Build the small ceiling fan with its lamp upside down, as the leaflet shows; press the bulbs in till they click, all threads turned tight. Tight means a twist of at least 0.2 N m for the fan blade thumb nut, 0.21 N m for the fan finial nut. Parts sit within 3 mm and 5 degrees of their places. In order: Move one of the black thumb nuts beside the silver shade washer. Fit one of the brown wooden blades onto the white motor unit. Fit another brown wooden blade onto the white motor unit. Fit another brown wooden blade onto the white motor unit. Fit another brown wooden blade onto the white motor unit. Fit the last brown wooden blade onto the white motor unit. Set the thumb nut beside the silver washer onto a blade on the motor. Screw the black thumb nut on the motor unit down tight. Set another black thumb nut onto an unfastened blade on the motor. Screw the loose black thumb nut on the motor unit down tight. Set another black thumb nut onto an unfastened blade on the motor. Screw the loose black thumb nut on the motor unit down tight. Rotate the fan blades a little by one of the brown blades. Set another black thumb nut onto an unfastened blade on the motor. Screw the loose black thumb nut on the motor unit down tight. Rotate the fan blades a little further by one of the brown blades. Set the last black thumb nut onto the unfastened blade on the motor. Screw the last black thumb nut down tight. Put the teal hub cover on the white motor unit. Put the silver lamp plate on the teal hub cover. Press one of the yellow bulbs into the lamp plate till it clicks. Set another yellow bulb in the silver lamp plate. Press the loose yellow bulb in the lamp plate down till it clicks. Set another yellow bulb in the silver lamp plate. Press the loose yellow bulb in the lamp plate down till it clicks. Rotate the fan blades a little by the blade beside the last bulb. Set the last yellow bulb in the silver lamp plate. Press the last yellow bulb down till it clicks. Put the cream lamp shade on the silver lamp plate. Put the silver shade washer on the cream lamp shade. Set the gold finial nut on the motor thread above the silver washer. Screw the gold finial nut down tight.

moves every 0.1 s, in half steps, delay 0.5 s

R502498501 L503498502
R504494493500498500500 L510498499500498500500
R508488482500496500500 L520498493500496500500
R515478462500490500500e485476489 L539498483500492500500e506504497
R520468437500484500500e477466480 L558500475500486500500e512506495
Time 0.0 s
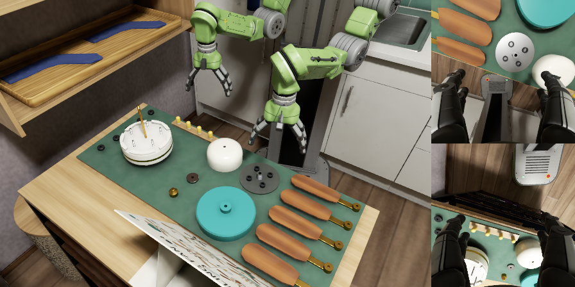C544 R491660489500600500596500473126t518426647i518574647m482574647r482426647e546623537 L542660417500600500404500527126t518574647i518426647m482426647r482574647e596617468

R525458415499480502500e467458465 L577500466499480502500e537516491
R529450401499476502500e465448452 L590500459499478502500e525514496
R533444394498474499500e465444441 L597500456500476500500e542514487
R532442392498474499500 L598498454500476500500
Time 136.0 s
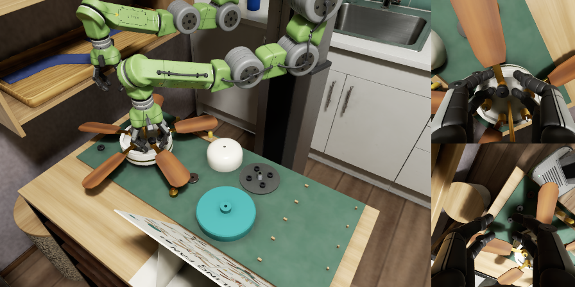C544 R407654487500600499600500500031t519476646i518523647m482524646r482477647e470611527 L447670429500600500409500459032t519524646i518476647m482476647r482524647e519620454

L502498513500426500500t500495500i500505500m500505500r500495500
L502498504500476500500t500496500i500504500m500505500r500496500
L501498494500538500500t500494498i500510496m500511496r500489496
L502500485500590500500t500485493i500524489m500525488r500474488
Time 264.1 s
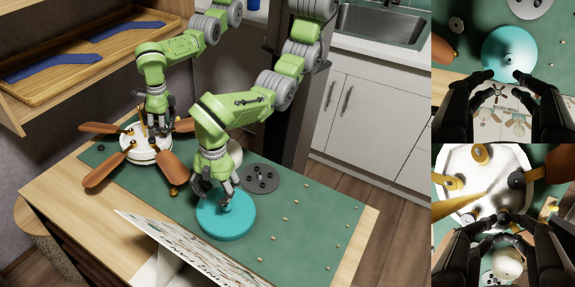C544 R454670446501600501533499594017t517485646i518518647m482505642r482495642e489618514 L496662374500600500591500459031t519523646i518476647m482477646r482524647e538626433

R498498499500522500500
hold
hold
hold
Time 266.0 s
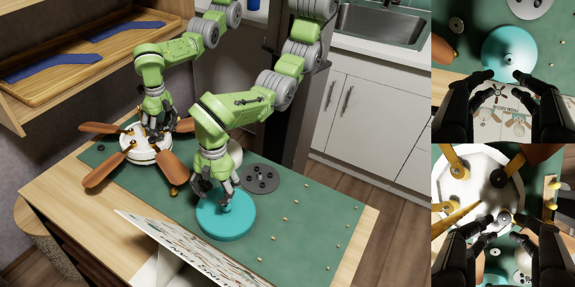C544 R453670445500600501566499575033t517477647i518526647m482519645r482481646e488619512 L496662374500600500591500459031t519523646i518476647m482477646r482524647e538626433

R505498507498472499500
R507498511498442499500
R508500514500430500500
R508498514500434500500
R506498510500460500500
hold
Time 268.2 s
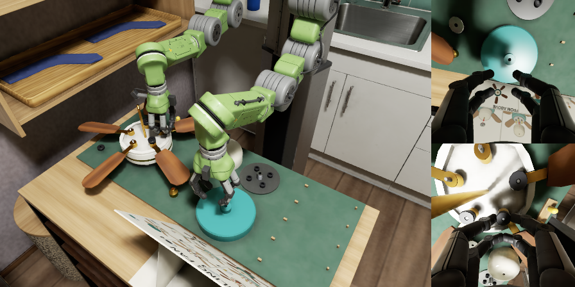C544 R454670447500600501527499596017t518484645i518518645m482504640r482495640e489618515 L496662373500600500591500459031t519523646i518476647m482477646r482524647e538626433

R499496497500534500500
R498496499500522500500
hold
hold
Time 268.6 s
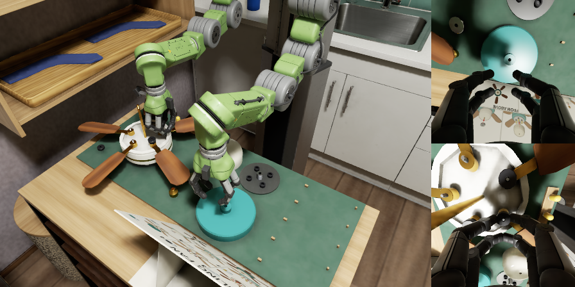C544 R454670446500600501548499588017t517485645i518517645m482504640r482495641e489619514 L496662374500600500591500459031t519523646i518476647m482477646r482524647e538626433

hold
Rt501522490i500467483m500478487r500522487
Rt500502499i500496499m500497499r500503499
Rt500499500i500501500m500501500r500499500
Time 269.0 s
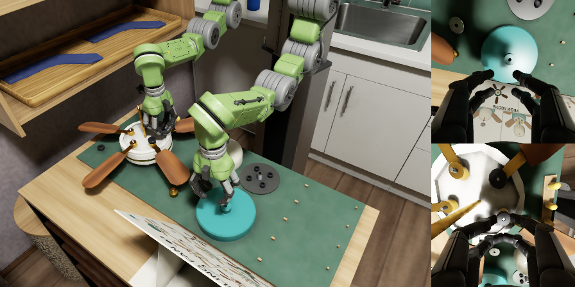C544 R453670445501600501566499575017t517485645i518517645m482504640r482495641e488620513 L496662374500600500591500459031t519523646i518476647m482477646r482524647e538626433

Rt500499500
Rt500498499i500500499m500501499r500499499
Rt500498500i500501500m500501500r500499500
Rt501495500i500503500m500509502r500491502
Rt501495501i500504500m500512504r500488504
Rt501496501m500513504r500488504
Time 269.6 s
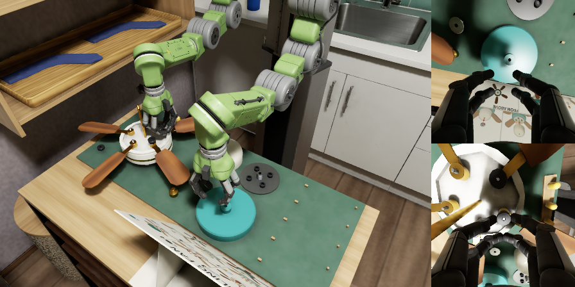C544 R453670445501600501566499575021t516483645i518520646m482506641r482493642e488620512 L496662374500600500591500459031t519523646i518476647m482477646r482524647e538626433

Rt501498501i500501500m500509503r500491503
Rm500506502
Rr500497501
hold
Rr500499500
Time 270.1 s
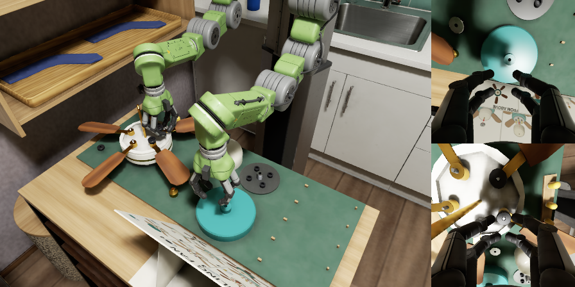C544 R453670445501600501566499575027t517479645i518522646m482511642r482488642e488620512 L496662374500600500591500459031t519523646i518476647m482477646r482524647e538626433

Rm500501500r500499500
R501494503
R501486503
R503474502500498500500m500499500r500501500
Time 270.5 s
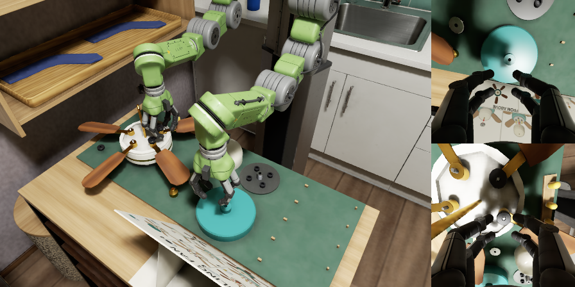C544 R453670445501600501566499575032t518476646i518524646m482523646r482477646e488620512 L496662374500600500591500459031t519523646i518476647m482477646r482524647e538626433

R509460501500494500500t500507498i500489497m500488497r500511497
R520456498500484500500t500501500i500499500m500499500r500501500
R538462490500468500500t500506499i500491498m500491498r500509498
R557480477500450500500t500498502i500503502m500504502r500496502
R575502462498430499500t500498501
R580518449498416499500m500505501e525488473
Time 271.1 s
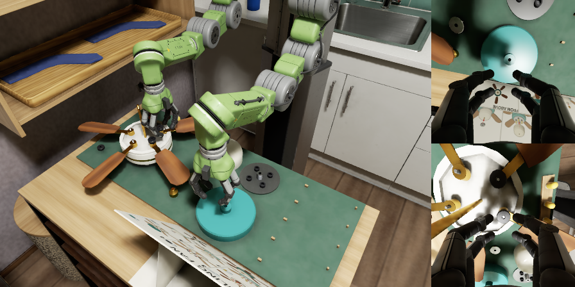C544 R453667445500600501566499575032t518476646i518524646m482524646r482476646e488619512 L496662374500600500591500459031t519523646i518476647m482477646r482524647e538626433

R574528434500408500500
R564532421498408499500r500499500
R549536415498412499500
R531536421497426498500
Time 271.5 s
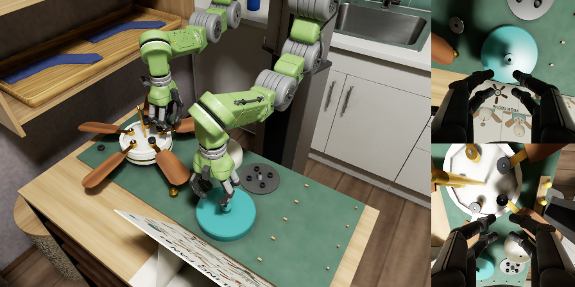C544 R461660442500600501547499588021t518481646i518518645m482517645r482483645e491614511 L496662374500600500591500459031t519523646i518476647m482477646r482524647e538626433

R519534439497444498500
R508530461496464500500
R504524481496482500500
R500516496497494501500
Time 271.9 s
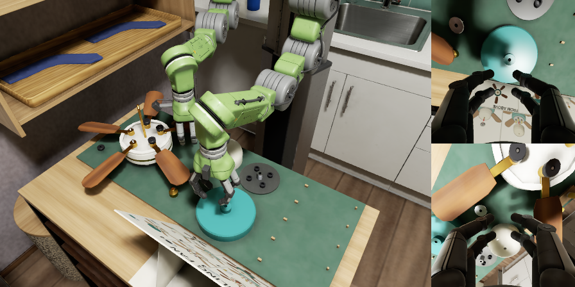C544 R477665428500600501483499599028t518478647i518521647m482522646r482478647e495611501 L496662374500600500591500459031t519523646i518476647m482477646r482524647e538625433

R499506502
R499500502
hold
hold
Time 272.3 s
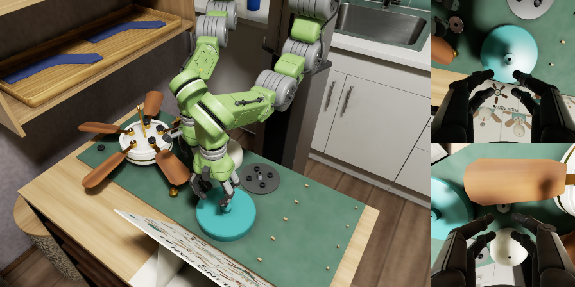C544 R482673414500600501443499582028t518478647i518521647m482522646r482478647e496608489 L496662373500600500591500459031t519523646i518476647m482477646r482524647e539625433

hold
R494498499
R487496495e491500488
R481496489498504499500
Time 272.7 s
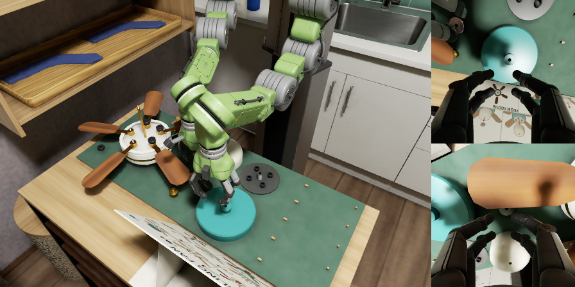C544 R482675413500600501441500580028t518478647i518521647m482522646r482478647e496609488 L496662374500600500591500459031t519523646i518476647m482477646r482524647e539625433

R477498484498506499500
R474498481500510500500
R472498477499514502500
R469498478499516502500i500501500
R468498479498514499500t501501500
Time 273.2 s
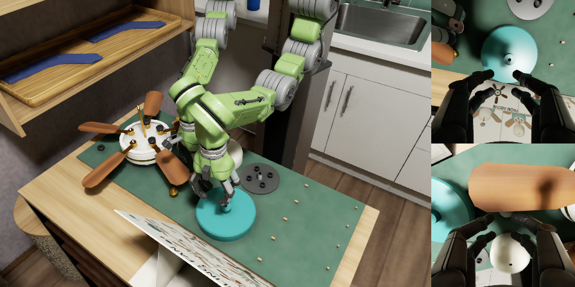C544 R480675412500600500441500581028t518478647i518521647m482522646r482478647e495609487 L496662374500600500591500459031t519523646i518476647m482477646r482524647e538625433

R472498484498512499500t501502500
R477498492499510502500i500503500
R485498498t500503499i500504500
hold
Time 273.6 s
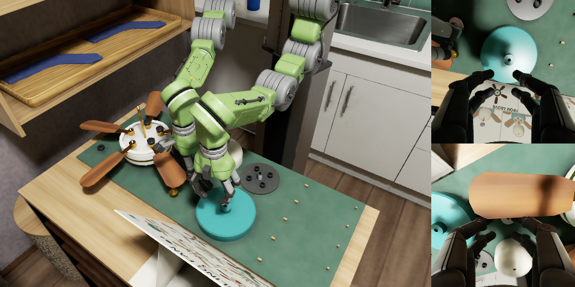C544 R476675407500600500447500585028t518477647i518521647m482522646r482478647e492607482 L496662374500600500591500459031t519523646i518476647m482477646r482524647e539626433

Rt500504499
Ri500503501
R499498506
R508498509
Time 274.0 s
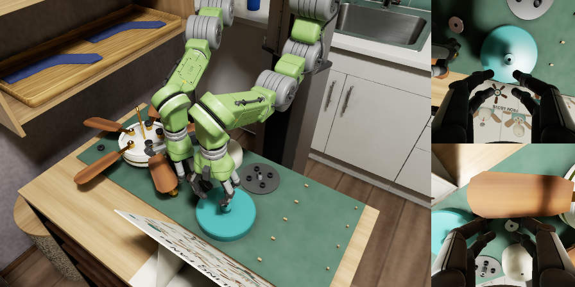C544 R471675403500600500455500589028t519476647i518520646m482522646r482478647e490603478 L496662373500600500591500459031t519523646i518476647m482477646r482524647e538626433

R519498515t500499499i500503500m500502500r500498499
R517490514t500498500i500502500r500498500
R509478508t500497500i500500499
R502458504t500498501i500499500
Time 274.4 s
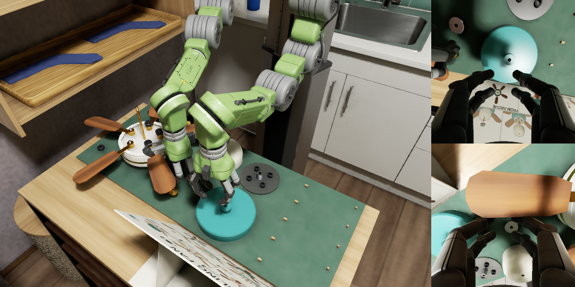C544 R471675403500600500455500590027t518479646i518522646m482522646r482478647e489603477 L496662374500600500591500459031t519523646i518476647m482477646r482524647e538626433

R498442503
R488432505i500499500
R474430508500502500500
R450442511500506500500
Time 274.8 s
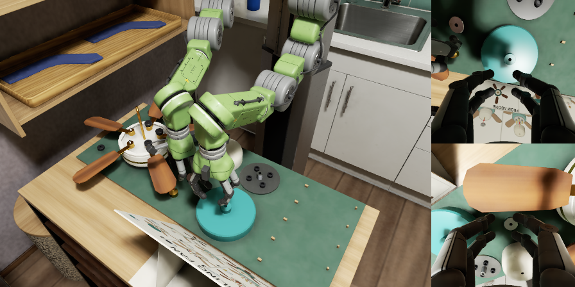C544 R473675404500600500456500590029t518479646i518525647m482522646r482477646e491605480 L496662374500600500591500459031t519523646i518476647m482477646r482524647e538626433

R427462516501508498500
R406480520501508498500
R391492525500510500500
R385498531500512500500
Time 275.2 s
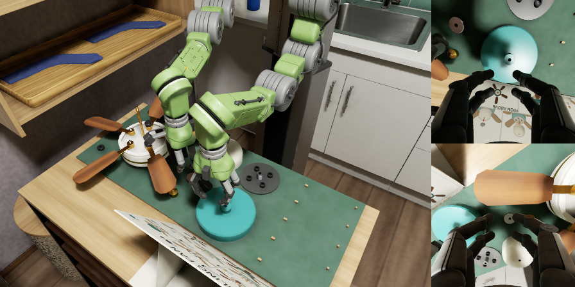C544 R472664404500600500455500590031t518477647i518524647m482524646r482476647e491600480 L496662374500600500591500459031t519523646i518476647m482477646r482524647e538626433

R387498537499512502500
R392500544499512502500
R398502554500514500500
R402506566500516500500
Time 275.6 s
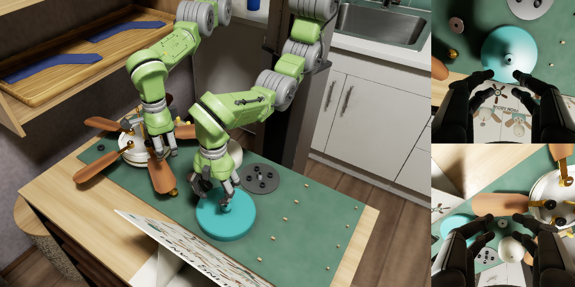C544 R457655407501600500460500592031t518477647i518524646m482524646r482476647e483593480 L496662374500600500591500459031t519523646i518476647m482477646r482524647e538626433

R412512577499516502500
R429520588499516502500
R445522600499518502500
R466524607502518501500
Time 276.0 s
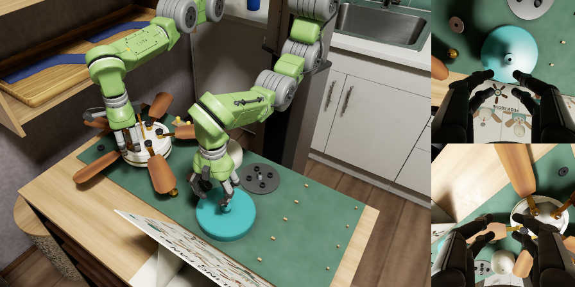C544 R433655413501600500468500595031t518477647i518524646m482524646r482476647e470590482 L496662374500600500591500459031t519523646i518476647m482477646r482524647e539626433

R484526613502516501500
R502530614502516501500
R513532614503514499500
R526534612501514498500
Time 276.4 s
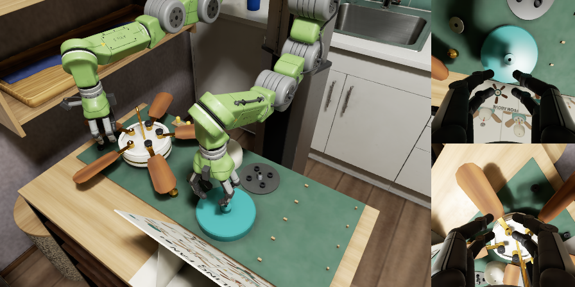C544 R413658429501600499480501598031t518477647i518524646m482524646r482476647e461594491 L496662374500600500591500459031t519523646i518476647m482477646r482524647e539626433

R536536610501514498500
R546534609503512499500
R551532605503510499500
R553534597503510499500
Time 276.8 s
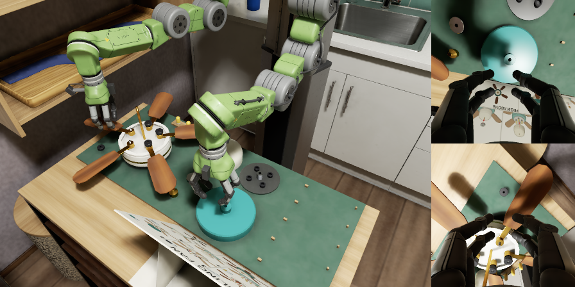C544 R408663449500600499491501600031t518477647i518524646m482524646r482476647e464606507 L496662374500600500591500459031t519523646i518476647m482477646r482524647e539625433

R551538589501508498500
R539540568501506498500
R529538546503504499500
R515530527503502499500
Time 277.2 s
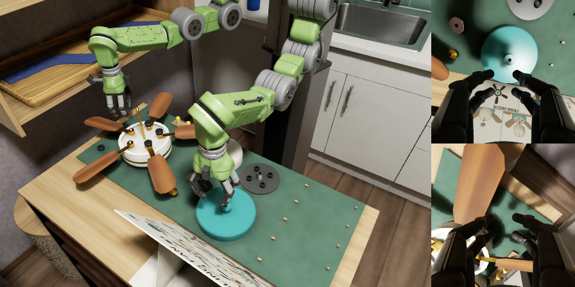C544 R415671476500600499503501600031t518477647i518524646m482524646r482476647e476616525 L496662374500600500591500459031t519523646i518476647m482477646r482524647e539625433

R507522511501502498500
R502512504
hold
hold
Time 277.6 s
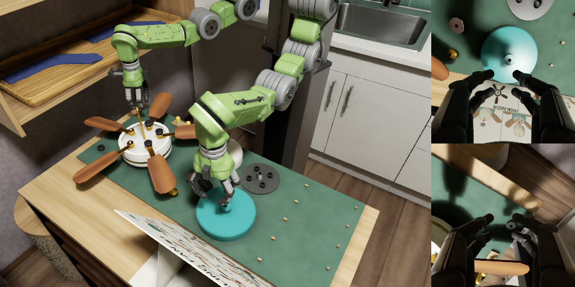C544 R425678494500600499509501600031t518477647i518524646m482524646r482476647e489622538 L496662374500600500591500459031t519523646i518476647m482477646r482524647e538625433

hold
R502504501
R502512501
R502522501
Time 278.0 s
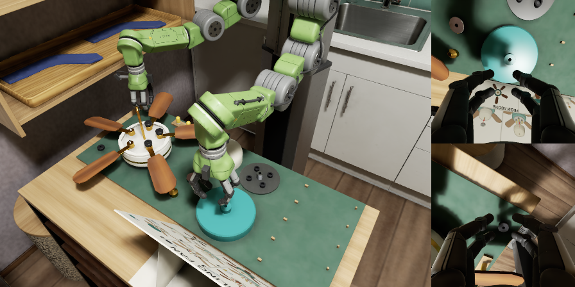C544 R427683498500600500510500599031t518477647i518524646m482524646r482476647e492625540 L496662374500600500591500459031t519523646i518476647m482477646r482524647e538626433

R502530501502498501500
R502528501
R502520501
hold
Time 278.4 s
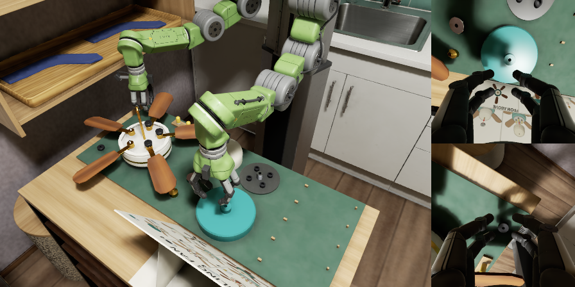C544 R427684498500600500511500599031t518477647i518524646m482524646r482476647e492625540 L496662374500600500591500459031t519523646i518476647m482477646r482524647e538626433

hold
hold
Rt500506500i500495500m500495500r500505500
hold
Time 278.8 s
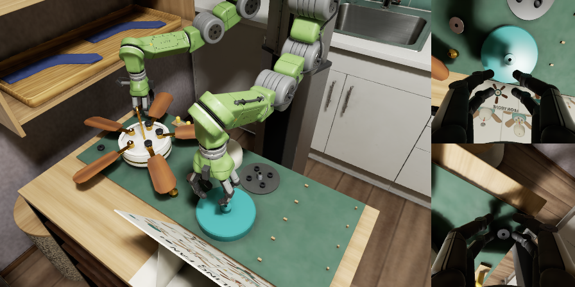C544 R427690497500600501510499600031t518477647i518524646m482524646r482476647e492627540 L496662374500600500591500459031t519523646i518476647m482477646r482524647e538626433

Rt500506500r500506500
Rt500506500i500495500m500495500r500506500
Rt500506500i500495500m500495500r500506500
Rt500506500i500495500m500500499r500500499
Rt500506500i500495500m500500499r500500499
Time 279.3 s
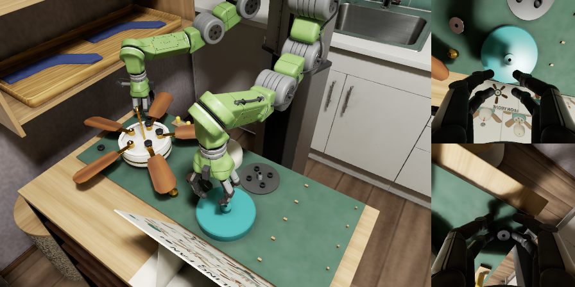C544 R427691497500600500510500600031t518477647i518524646m482524646r482476647e492628540 L496662374500600500591500459031t519523646i518476647m482477646r482524647e538626433

Rt500506500i500495500
Rt500506500i500495500
Ri500495500m500500501
Ri500495500m500500501
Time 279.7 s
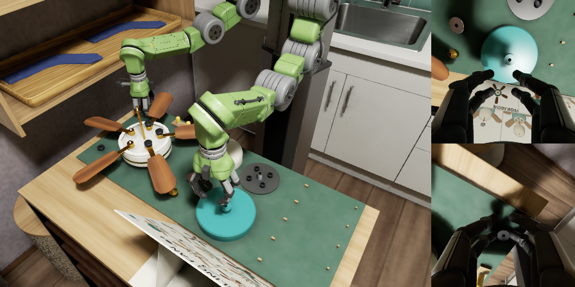C544 R427691497500600500510500600014t518486647i518517647m482519647r482482648e492628540 L496662374500600500591500459031t519523646i518476647m482477646r482524647e538626433

Ri500495500m500499500
Rt500503499i500497499m500496499r500503499
Rt500505498i500495497m500493498r500506498
Rm500494498
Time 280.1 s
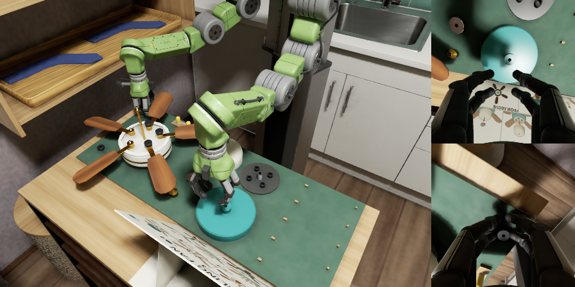C544 R427691497500600500510499600001t518494647i518511647m482520646r482481647e492628540 L496662374500600500591500459031t519523646i518476647m482477646r482524647e538626433

Rt500505498m500494498
hold
hold
R501492503i500494498
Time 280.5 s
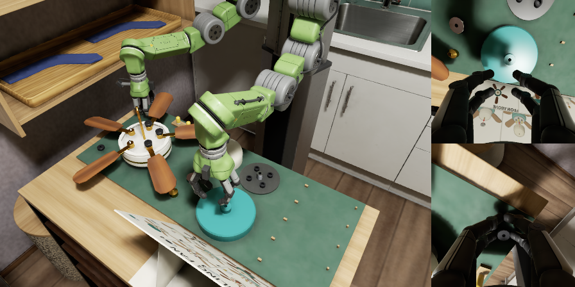C544 R427691497500600500510500600000t518495647i518508647m482520647r482481647e492628540 L496662374500600500591500459031t519523646i518476647m482477646r482524647e538626433

R502484501
R497470494500498500500e492502493
R490460485500494500500t500503498i500495498
R479452465500486500500
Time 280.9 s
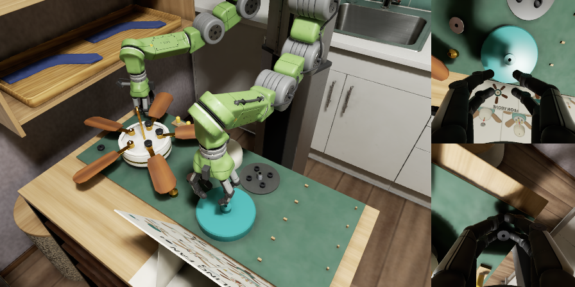C544 R427691497500600500510500600000t518497647i518509647m482519647r482482646e492628540 L496662374500600500591500459031t519523646i518476647m482477646r482524647e538626433

R469448445500476500500
R464450422500468500500
R464454406500462500500
R475456396500458500500
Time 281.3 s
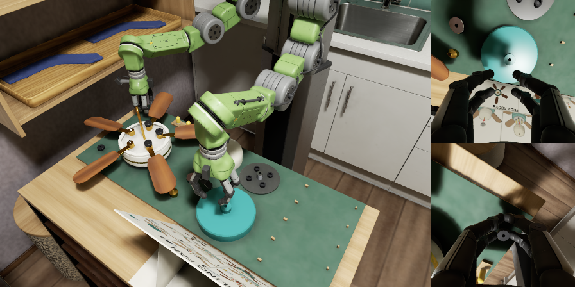C544 R427687497500600500509500600000t518497647i518509647m482519647r482482646e491627540 L496662374500600500591500459031t519523646i518476647m482477646r482524647e538626433

R489458390498456499500
R505458390497456501500
R517462397497458501500t500503498i500496498
R525472413497466501500
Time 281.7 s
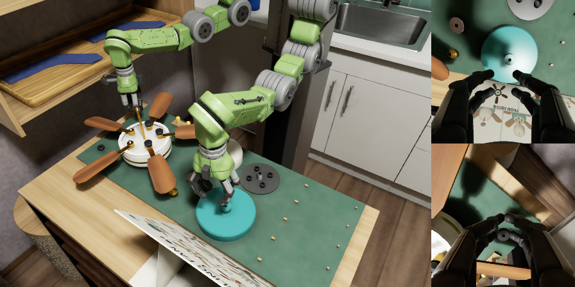C544 R420676483500600501489499599000t518496646i518509647m482519647r482482646e482622531 L496662374500600500591500459031t519523646i518476647m482477646r482524647e538626433

R524482431497474501500
R518494457499482502500t500503499
R509500480499490502500
R505502496
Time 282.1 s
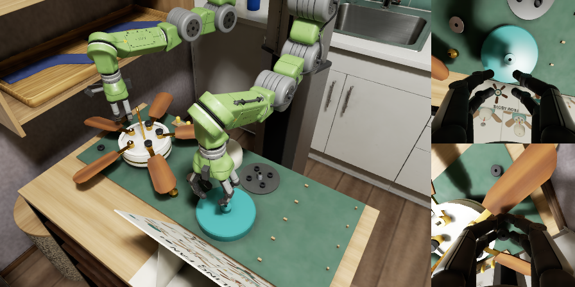C544 R418667459500600501458499591000t518496646i518509647m482519647r482482646e472612515 L496662374500600500591500459031t519523646i518476647m482477646r482524647e538626433

R502500501
R501500503498500499500t500502498
hold
hold
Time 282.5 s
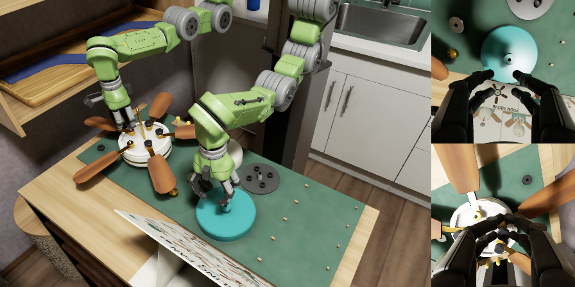C544 R422664445500600502443499582000t518496646i518509646m482519647r482482646e471607505 L496662374500600500591500459031t519523646i518476647m482477646r482524647e539626433

R500504504t500503499
R499508506
R500510504
R501510503i500497499
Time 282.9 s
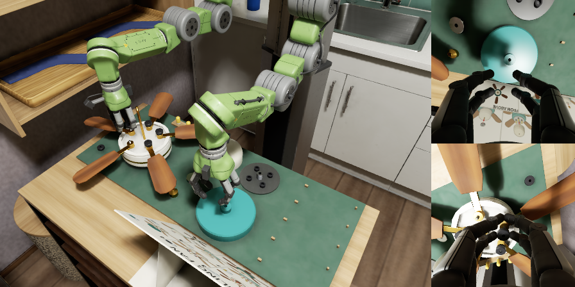C544 R422665445500600501442499582000t518496646i518509646m482519647r482482646e471607505 L496662374500600500591500459031t519523646i518476647m482477646r482524647e539626433

hold
hold
hold
hold
